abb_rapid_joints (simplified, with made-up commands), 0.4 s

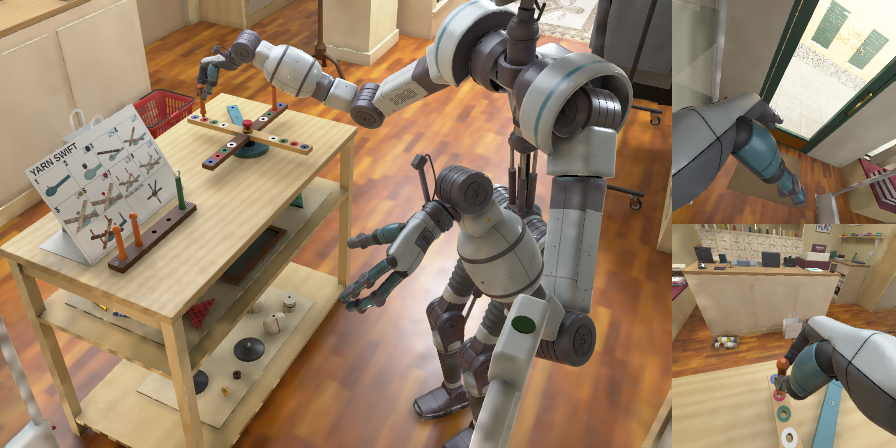R joints 24 43 33 78 15 -70 54, 592 -910 166, 45 4 -89, 15 -99 4, 2, tips 22 41 153, 24 72 154, 9 55 79. L joints 28 31 6 136 18 -97 95, 620 341 383, 70 -44 -57, -47 -87 10, 119, tips 21 14 152, 30 -130 154, 6 -130 154. Torso joints 560. Base. Camera 1030 1156 1182, -33 -72 -61, -91 41 1
T_ROB_R: MoveAbsJ [23.7,43.0,32.9,78.2,15.0,-69.7,53.7], v10, fine, tool0;
T_ROB_R: g_MoveTo 2.2;
T_ROB_R: Set_thumb [21.5,41.0,152.7];
T_ROB_R: Set_index [24.1,72.0,154.4];
T_ROB_R: Set_middle [9.0,55.1,79.1];
T_ROB_L: MoveAbsJ [27.7,31.1,6.5,136.5,18.3,-97.0,95.3], v10, fine, tool0;
T_ROB_L: g_MoveTo 119.0;
T_ROB_L: Set_thumb [21.4,13.6,151.9];
T_ROB_L: Set_index [29.9,-129.6,153.6];
T_ROB_L: Set_middle [5.8,-130.1,154.5];
Set_torso [560.2];
Set_base [0.0,0.0,0.0];

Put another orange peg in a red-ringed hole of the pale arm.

T_ROB_R: MoveAbsJ [24.0,43.0,32.8,77.6,15.4,-70.2,53.6], v10, fine, tool0;
T_ROB_R: g_MoveTo 0.0;
T_ROB_R: Set_thumb [22.6,54.5,148.3];
T_ROB_R: Set_index [25.9,59.0,150.2];
T_ROB_R: Set_middle [9.0,55.2,79.0];
T_ROB_L: Set_thumb [21.3,13.5,151.9];
